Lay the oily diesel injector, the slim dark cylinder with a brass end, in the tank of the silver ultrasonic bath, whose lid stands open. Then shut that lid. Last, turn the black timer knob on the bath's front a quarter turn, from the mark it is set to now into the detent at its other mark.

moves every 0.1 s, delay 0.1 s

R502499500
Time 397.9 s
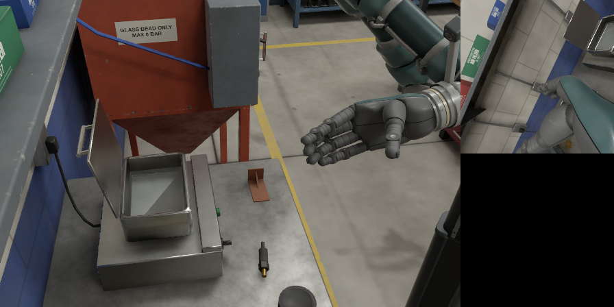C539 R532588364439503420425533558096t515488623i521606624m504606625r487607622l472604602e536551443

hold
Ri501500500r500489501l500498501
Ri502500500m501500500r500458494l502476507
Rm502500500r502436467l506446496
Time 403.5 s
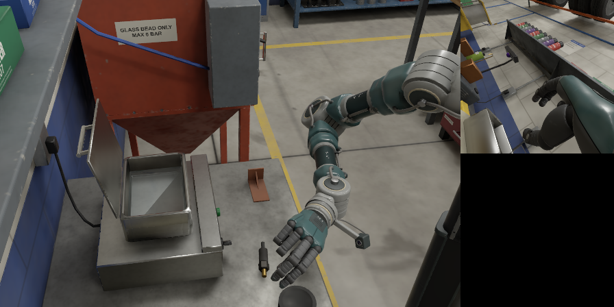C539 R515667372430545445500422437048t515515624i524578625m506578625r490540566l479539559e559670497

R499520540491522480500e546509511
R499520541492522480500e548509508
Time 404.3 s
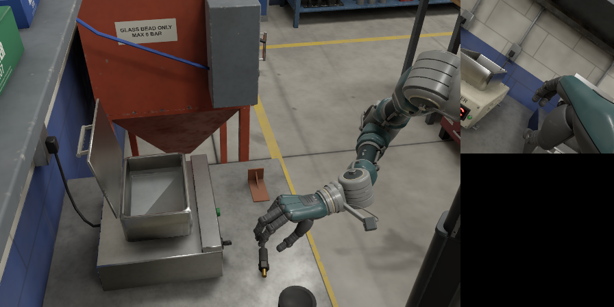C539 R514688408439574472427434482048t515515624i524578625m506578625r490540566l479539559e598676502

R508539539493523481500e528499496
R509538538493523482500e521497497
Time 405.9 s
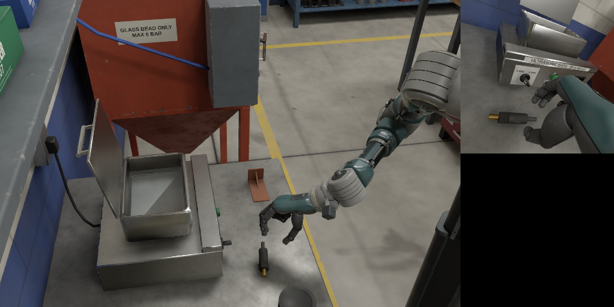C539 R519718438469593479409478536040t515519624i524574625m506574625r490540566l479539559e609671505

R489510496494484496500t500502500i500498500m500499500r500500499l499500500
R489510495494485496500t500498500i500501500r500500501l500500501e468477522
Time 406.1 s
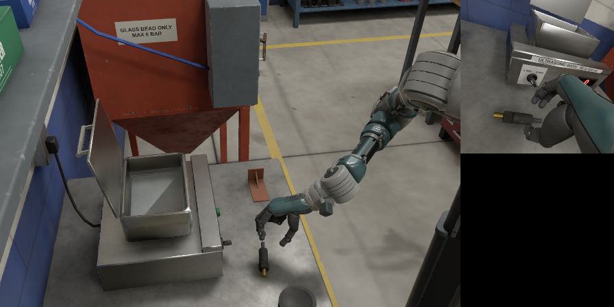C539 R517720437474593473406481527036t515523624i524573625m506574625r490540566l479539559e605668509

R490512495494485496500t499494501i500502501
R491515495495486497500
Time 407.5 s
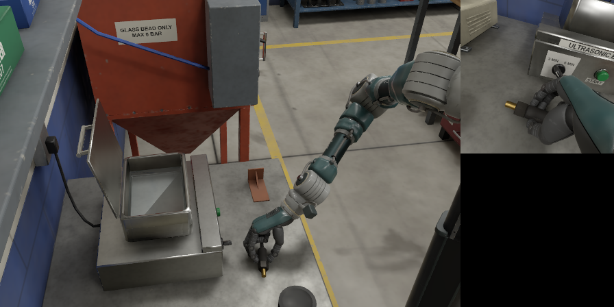C539 R512734434490590458401490501020t516531623i523566625m506566623r490540563l479539557e590662514

Rt501513497i499491498m500495499l500500498
Rt501510497i499492498m500496499r500500497l500500498
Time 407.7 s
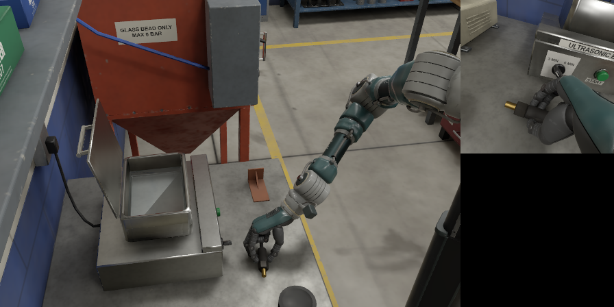C539 R512734434490590458401490502019t516532623i524566625m506566624r490540562l479539556e590662514

R501501499t501512497m500495499r500501497l500500498
Rt502515495i498490497m499494498l500501498
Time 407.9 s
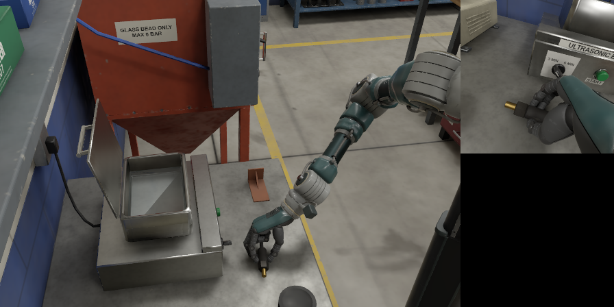C539 R512734434490590458401490502020t516531623i524566625m506566624r490540560l479539554e590662514

R501494499t502518494i498488497m499492498r500501498
R501483499l500501499
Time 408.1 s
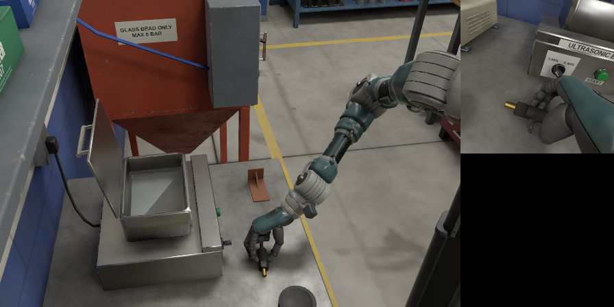C539 R512734434490590458401489502019t516532623i524566625m506566624r490541558l479540553e590662514

R498467499500499501500t502516495r499501498l500501499e489478513
R496453500500499502500t502519494e485470517
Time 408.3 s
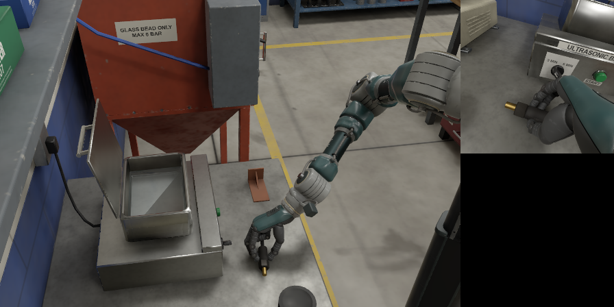C539 R512731434490590458401490502019t515531623i523565625m506566624r490541557l479540552e590661515

R494445500501498504500t503520493i499488496m500492497l500501499e487468517
R492443500501497505500t503521493i499487496m500491497r500502499e497476512
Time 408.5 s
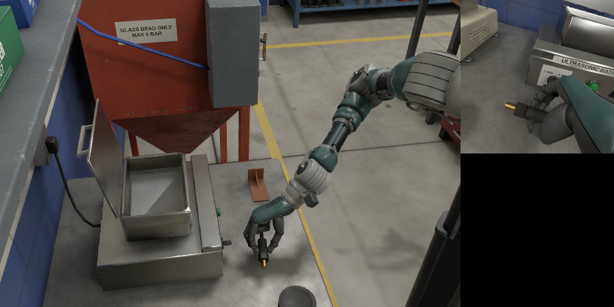C539 R512722434489590458401489501019t515531623i523565625m506565624r490542556l478541551e587655519

R490442501502497505500e504484508
R488443502502497505500e507491505
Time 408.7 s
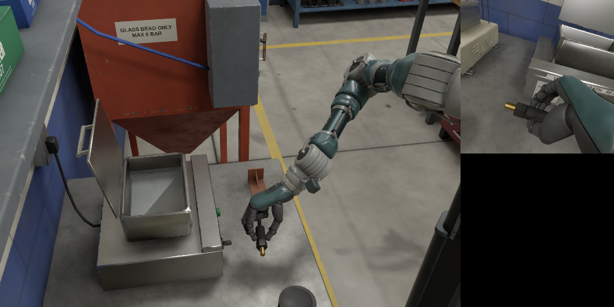C539 R510710434487590458401485498019t515531623i524565625m506565624r490542556l478542551e586649522

R482446504501497505500e501493503
R474451507501497504500e493494502
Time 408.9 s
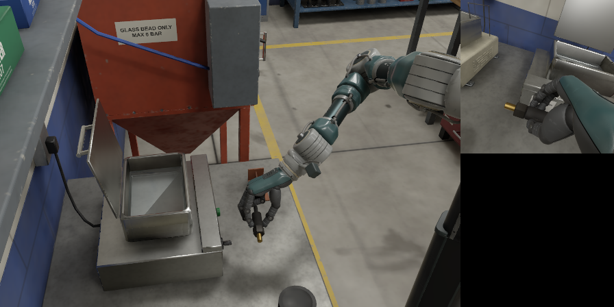C539 R508698435485590460402482496019t515531624i524564625m506565624r490543556l478542551e588647523

R464460510500497502500e484497499
R455470511500497500500e477503495
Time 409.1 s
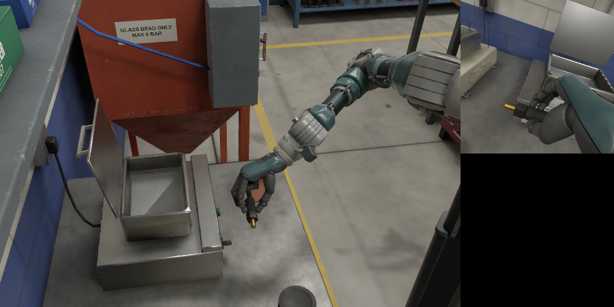C539 R503688437483590460402479494019t515531624i524564625m506565624r490543556l478542551e587646523

R448481513499497499500e471509490
R446491514499498497500e468513486
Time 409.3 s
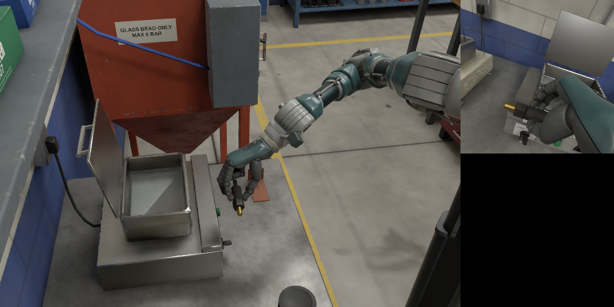C539 R494681439484590460403479492019t515531624i524564625m506565624r490543556l478542551e582646522

R446497515499498497500e466517482
R446499514499498497500e464515480
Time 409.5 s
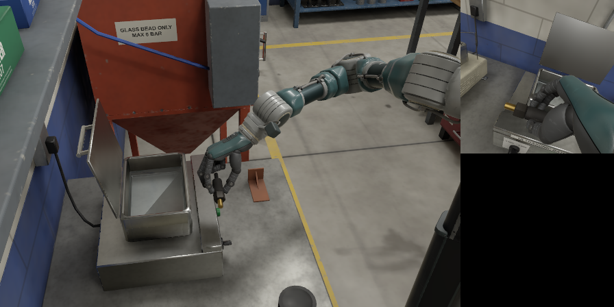C539 R482679443486590459402480490019t515531624i524564625m506565624r490543556l478542551e576649520

R446500515500498497500e460502483
R446500515500498496500t504522492i498487496
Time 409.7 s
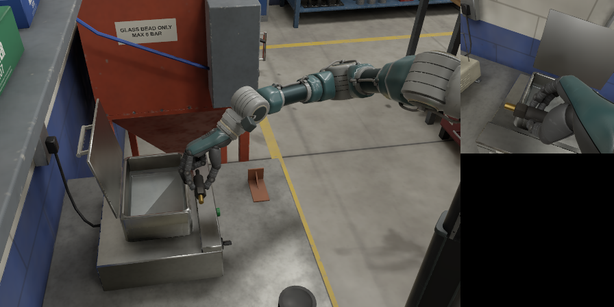C539 R470679446489590458402483489019t515531624i524564625m506565624r490543556l478542551e568652516

R448499515500499497500
R452499514499499497500
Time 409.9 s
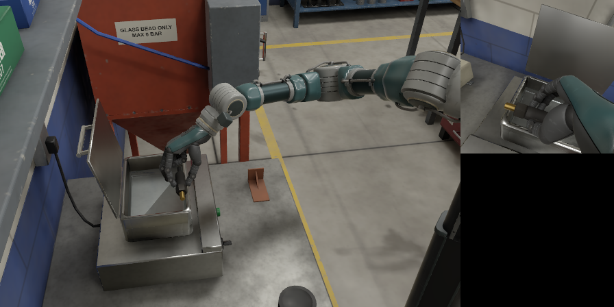C539 R459679449493590458402486487019t515531624i524564625m506565624r490543556l478542551e559650513

R461499512
R472498509500500499500
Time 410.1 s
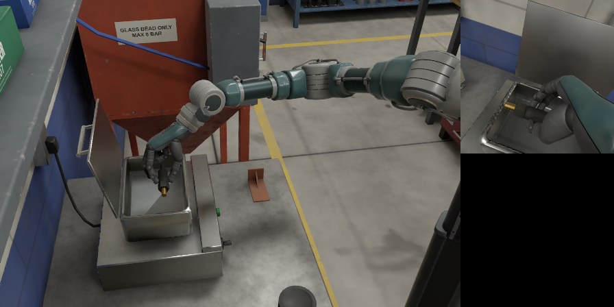C539 R448679452495590457402488486019t516531624i524564625m506565624r490543556l478542551e551647510

R486498505501500499500
R496498502
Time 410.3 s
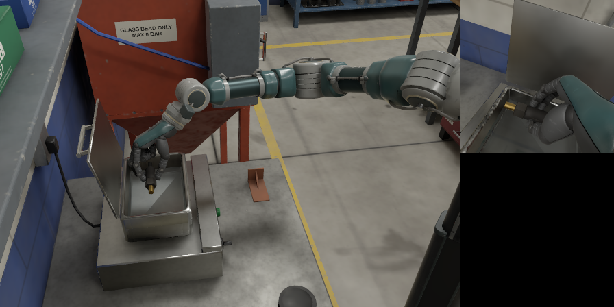C539 R441679454496590456402489486019t516531624i524564625m506565624r490543556l478542551e546644507

hold
hold
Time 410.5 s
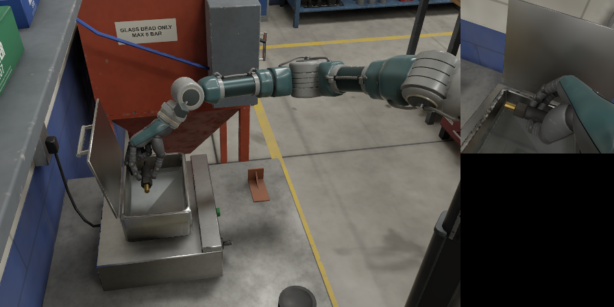C539 R439679454497590457402490485019t516531624i524564625m506565624r490543556l478542551e544643506

hold
hold
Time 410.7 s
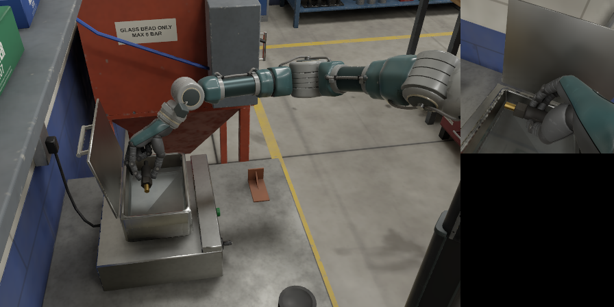C539 R440679455497590457402490485019t516531624i524564625m506565624r490543556l478542551e544643506

hold
R504498499
hold
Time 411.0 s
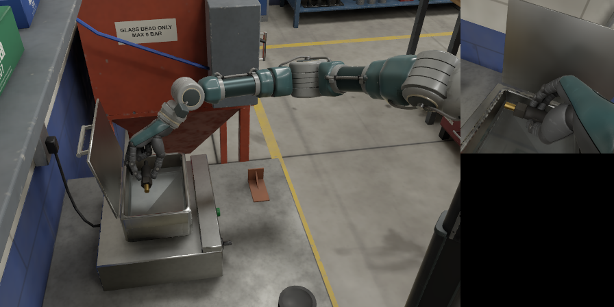C539 R440679455497590457402490486019t516531624i524564625m506565624r490543556l478542551e544643506

hold
hold
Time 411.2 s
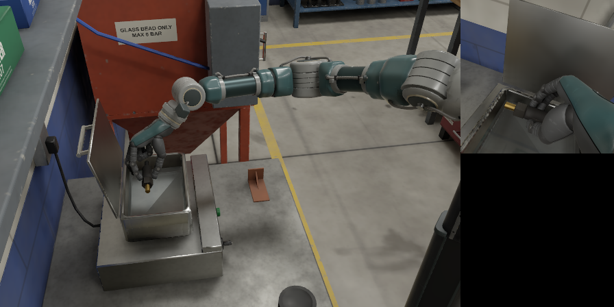C539 R440679454497590457402490486019t516531624i524564625m506565624r490543556l478542551e545644506

R503508499
R504519499e500504498
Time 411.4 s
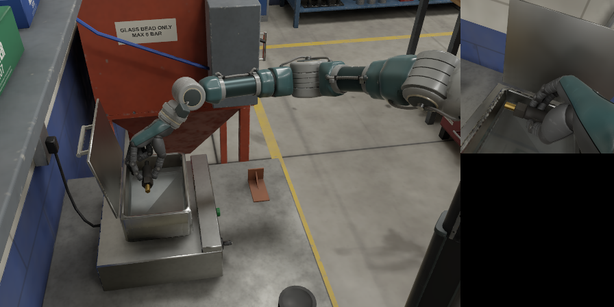C539 R440679454497590457402490486019t516531624i524564625m506565624r490543556l478542551e545644506

R505530499e501507497
R506535499e501511495
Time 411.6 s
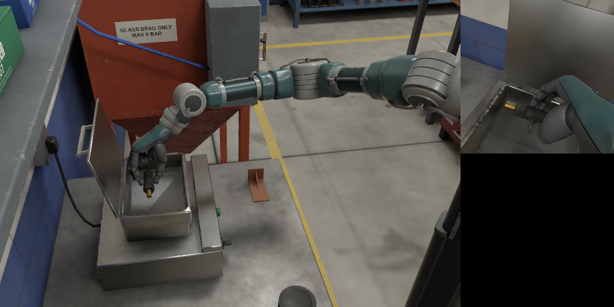C539 R440684454497590457402490486019t516531624i524564625m506565624r490543556l478542551e545645506

R506534498e501512494
R505528498
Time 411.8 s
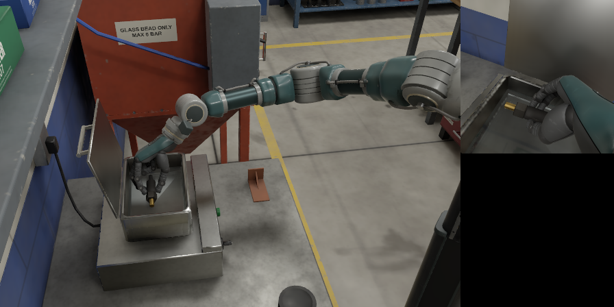C539 R441692454497590457402490486019t516531624i524564625m506565624r490543556l478542551e546647506

R504520499
R503515499
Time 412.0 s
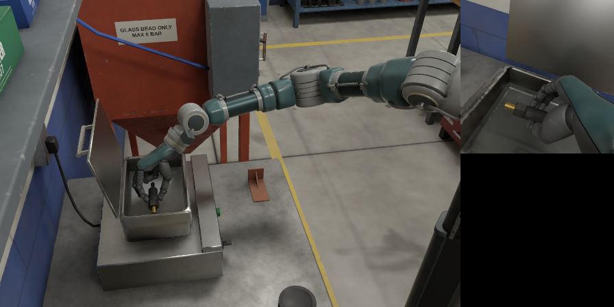C539 R442698453497590457402490486019t516531624i524564625m506565624r490543556l478542551e546649505

R502512499t502522492m500490496
R502511499
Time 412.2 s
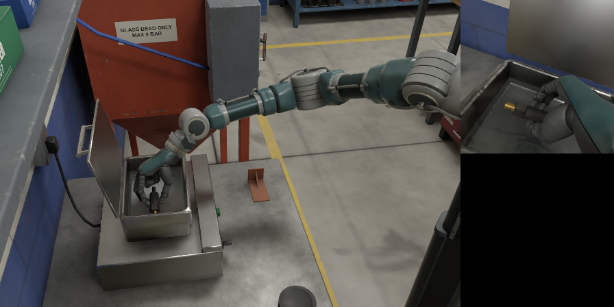C539 R442701453497590457402490486019t516531624i524564625m506565624r490543556l478542551e546650504

Rt501515496i499492498m500494498r500499502l500499501
R502501500t500501499i500502499m500502500r500498506l501499503
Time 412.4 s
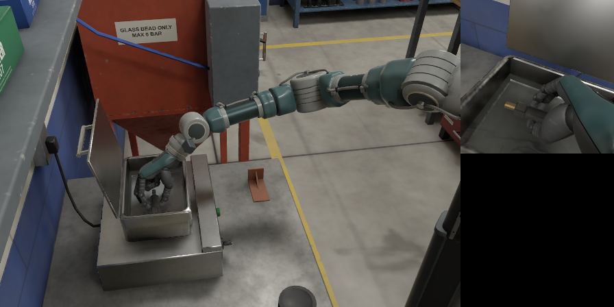C539 R442704453497590457402490486019t515531624i524564625m507565624r490543556l478542551e546652503

Rt500491501i500508500m500508501r500499506l501498507
Rt500490501i500509500m500509501r500498508l501499505
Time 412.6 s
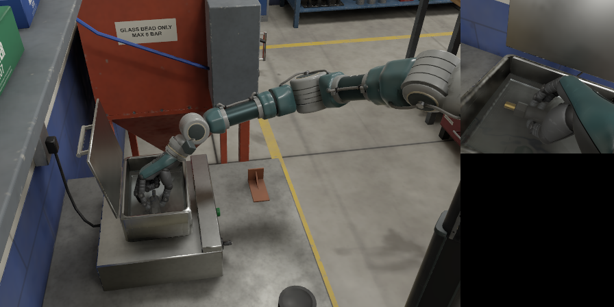C539 R442704453497590457402490486021t515530624i524566625m507566625r490542559l478541553e546652503

Rt500489501
R502499500500499500500t500495500m500503500l500500502
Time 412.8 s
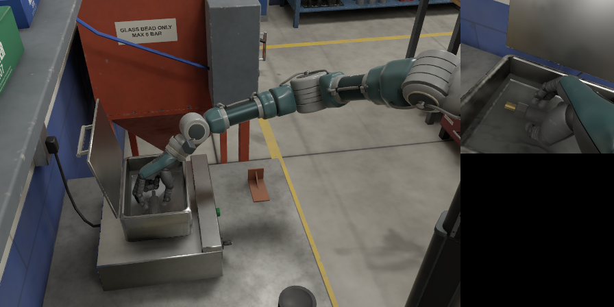C539 R442704453497590457402490486034t515523625i524572625m507572625r490541564l479540557e546652503

Rt500499500m499500500
Rm500499500r500500501l500500502
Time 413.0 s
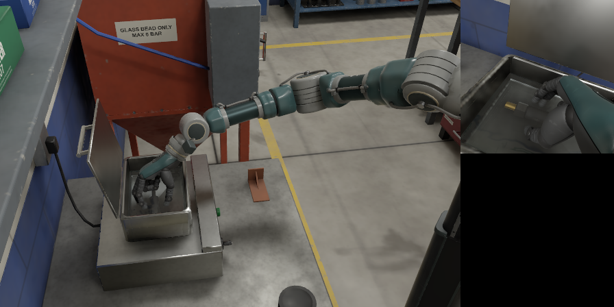C539 R442704454497590457402490485039t515520625i524573625m507574625r490540565l479540558e546652503

hold
hold
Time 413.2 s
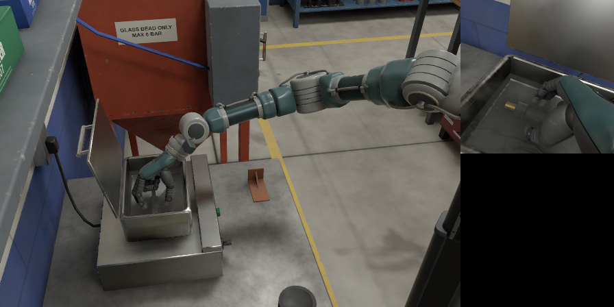C539 R442704454497590457402490485038t515520625i524573625m506573625r490540566l479540559e546652503

R502488500l500499501
R501475500
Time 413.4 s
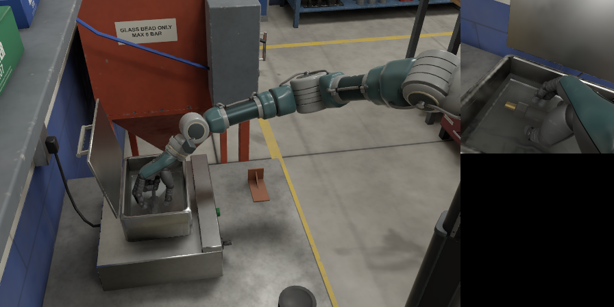C539 R442704454497590457402490485038t515520625i524573625m507573625r490540566l479540559e546652503

R500459498500501501500
R500450496501501502500
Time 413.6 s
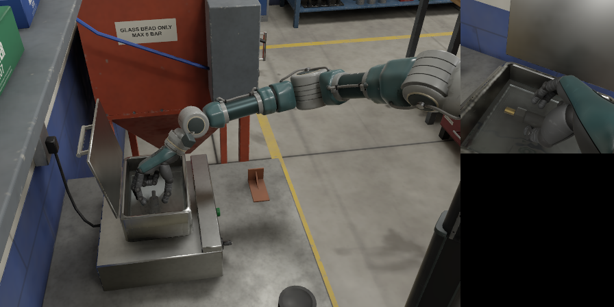C539 R442697454497590457402490485038t515520625i524573625m507573625r490540566l478539560e546650504

R498444491503501504500
R496443487505501506500e490477504
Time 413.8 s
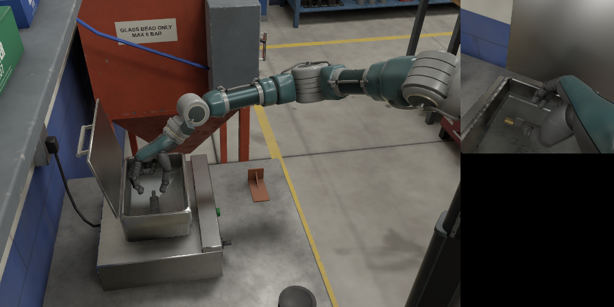C539 R441686453495590458402488486038t515520625i524573625m507573625r490540566l478539560e546647506

R493443481507502508500
R492445477509502509500
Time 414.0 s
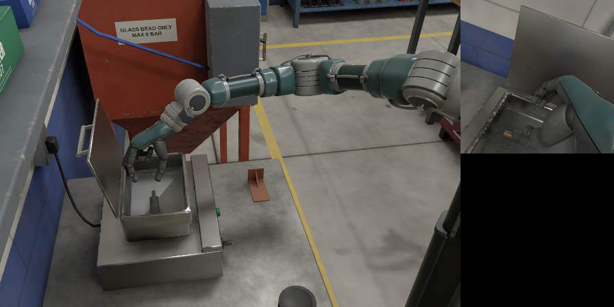C539 R440675450490592462402484486038t515520625i524573625m507573625r490540566l478539560e545642507

R492446475509503510500
R491447474509503511500
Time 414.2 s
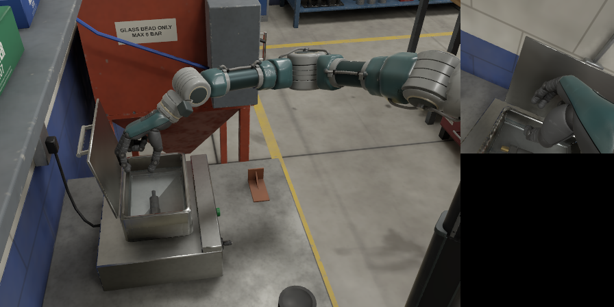C539 R438663445483593468403478487038t515520625i524573625m507573625r490540566l478539560e542638507

R490447474510503511500
R487450475510503511500
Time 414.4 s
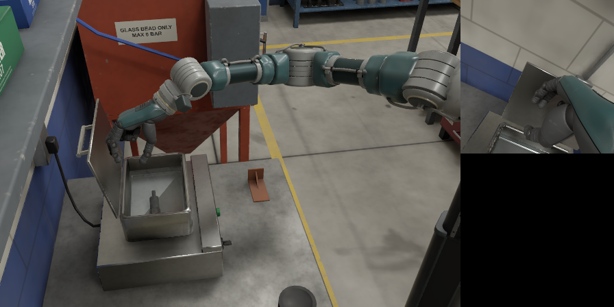C539 R436652440475593474405471487038t515520625i524573625m507573625r490540566l478539560e538634505

R476464477511503510500
R464482482511503509500
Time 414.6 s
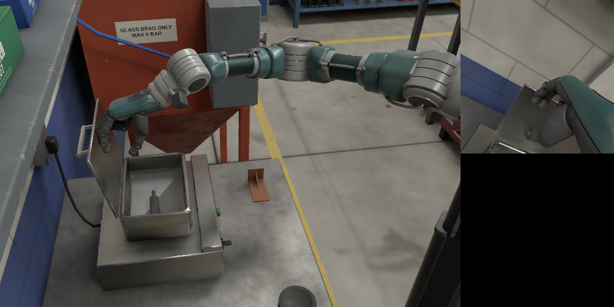C539 R432642435468593482407465487038t515520625i524573625m507573625r490540566l478539560e534628502

R466503488509503507500
R477518494506503504500
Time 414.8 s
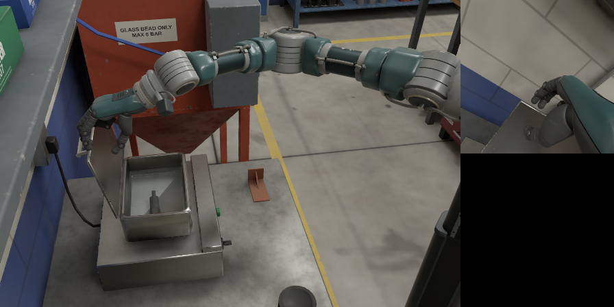C539 R423640432462592490409461486038t515520625i524573625m507573625r490540566l478539560e528619497

R492524500i500499500
R502520502
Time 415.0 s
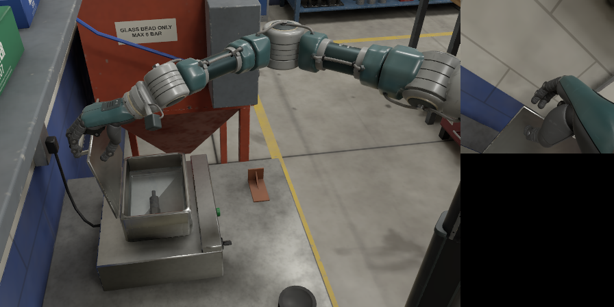C539 R419645430460592494409460487038t515520625i524573625m507573625r490540566l478539560e525614493

R505512502500500501500
hold
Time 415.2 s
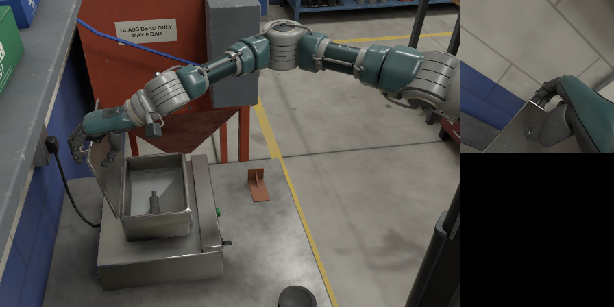C539 R419649431460592494409460487038t515520625i524573625m507573625r490540566l478539560e525614493

hold
R502500500
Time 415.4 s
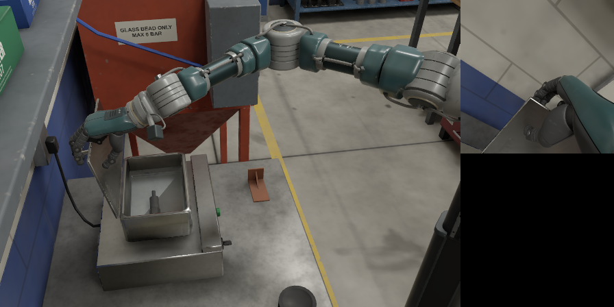C539 R420649431460591494410459487037t515520625i524573625m507573625r490540566l478539560e525614493

hold
hold
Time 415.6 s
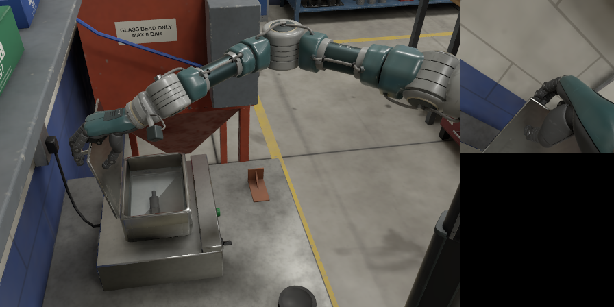C539 R419650431460591494410459487037t515520625i524573625m507573625r490540566l478539560e525614493

R503499501
R503499501
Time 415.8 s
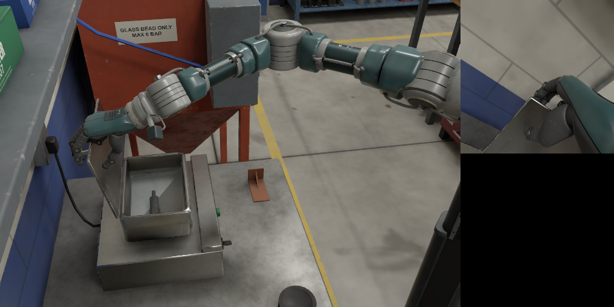C539 R419650431460591494410459487037t515520625i524573625m507573625r490540566l478539560e525614493

hold
hold
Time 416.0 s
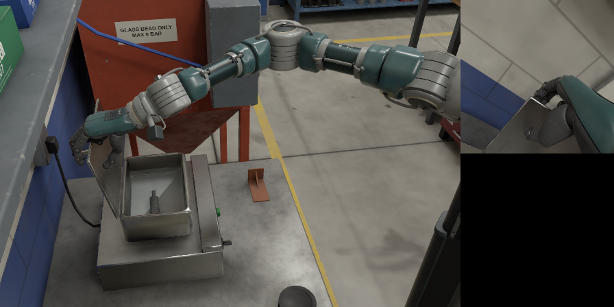C539 R420650431460591494410459487037t515520625i524573625m507573625r490540566l478539560e525614493

R513499502
R525498504e512518516
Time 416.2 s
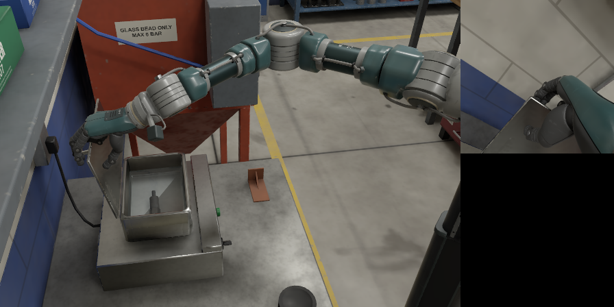C539 R420650431460591494410459487037t515520625i524573625m507573625r490540566l478539560e525614493

R537498506499500502500
R545499507499500503500
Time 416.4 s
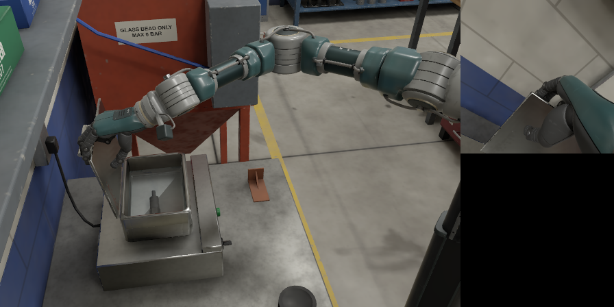C539 R425650432459591494410459487038t515520625i524574625m507573626r490540566l478539560e527618496

R551504507499500503500
R553510506500500503500
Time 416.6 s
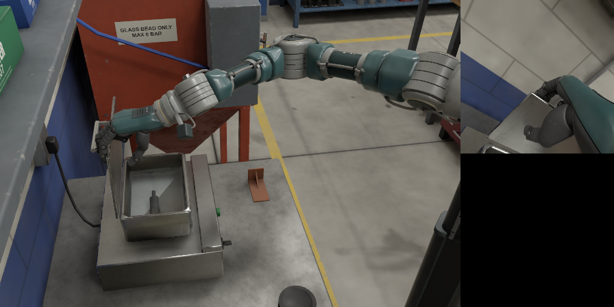C539 R435650434457590494411456487039t515520625i524574625m507574626r490540566l478539560e532625501

R552518506500499504500
R550524506499499504500m499498499
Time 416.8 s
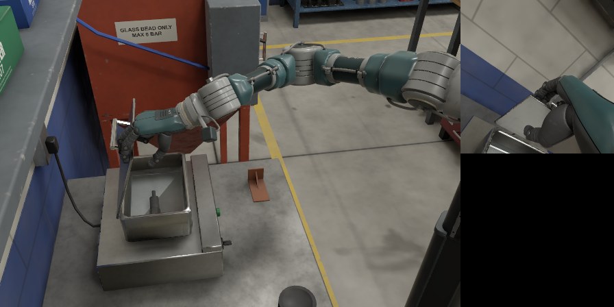C539 R446652435454589494412454487039t515520625i524574625m507574626r490540566l478539560e539633506

R546531506499500503500e538528516
R541536505499500503500i499498500e538525513
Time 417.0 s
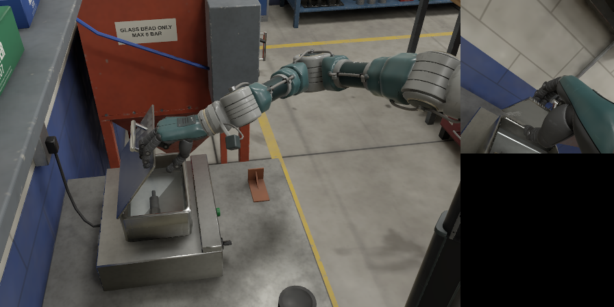C539 R455658437452587493414451487038t515520625i524574625m506574625r490540566l478539560e547641510

R535541504500500503500i499499500e536524509
R528542503500500503500e534526505
